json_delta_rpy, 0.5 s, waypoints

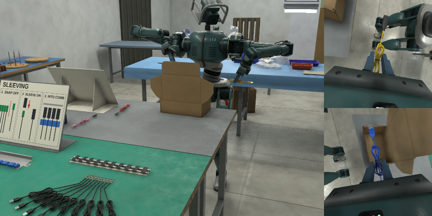R 422 -114 1081, 35 45 -82, 93 -4 37, 21. L 300 259 969, -25 -46 -85, -97 5 25, 21. Base. Camera 2332 595 1436, -88 -37 -31, -38 93 -2

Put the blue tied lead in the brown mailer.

{"right": {"position": {"x": 97.2, "y": 107.6, "z": -140.5}, "rotation": {"roll": 0.3, "pitch": -0.3, "yaw": -0.1}, "grip": 0.00}, "left": {"position": {"x": -0.1, "y": -0.5, "z": 0.4}, "grip": 0.00}, "base": {"forward": 0.0, "left": 0.1, "turn_left": 0.0}}
